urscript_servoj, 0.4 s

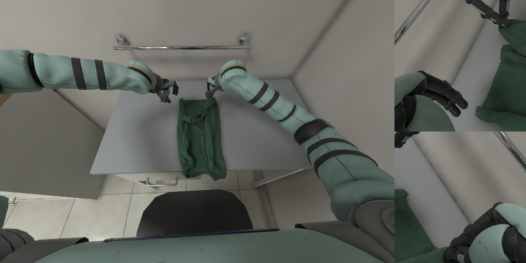R joints 57 36 -41 100 60 -91 69, 580 -89 307, 8 3 -100, 96 27 9, 0, tips 11 43 102, 17 36 103, 2 42 107. L joints 97 54 -98 103 65 -44 74, 562 80 314, 8 -5 -100, -86 50 -9, 36, tips 13 -15 104, 18 -64 105, 4 -64 105. Torso joints 233. Base. Head -3 52. Camera 139 -4 732, 50 -3 -86, -5 -100 1
servoj([0.9929, 0.6298, -0.7092, 1.7443, 1.0543, -1.5878, 1.1984]) # right
rq_move(255) # right
set_thumb([0.011, 0.043, 0.102]) # right
set_index([0.017, 0.036, 0.103]) # right
set_middle([0.002, 0.042, 0.107]) # right
servoj([1.6951, 0.9503, -1.7063, 1.7997, 1.1384, -0.7623, 1.2954]) # left
rq_move(141) # left
set_thumb([0.013, -0.015, 0.104]) # left
set_index([0.018, -0.064, 0.105]) # left
set_middle([0.004, -0.064, 0.105]) # left
set_torso([0.233])
set_base([0.000, 0.000, 0.0000])
set_head([-0.0519, 0.9002])

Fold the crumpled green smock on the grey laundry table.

servoj([1.0473, 0.5633, -0.7280, 1.5642, 1.0735, -1.5831, 1.1741]) # right
set_thumb([0.016, 0.062, 0.090]) # right
set_index([0.016, 0.023, 0.095]) # right
set_middle([0.005, 0.028, 0.100]) # right
rq_move(142) # left
set_middle([0.004, -0.063, 0.105]) # left
set_base([0.000, 0.000, -0.0003])
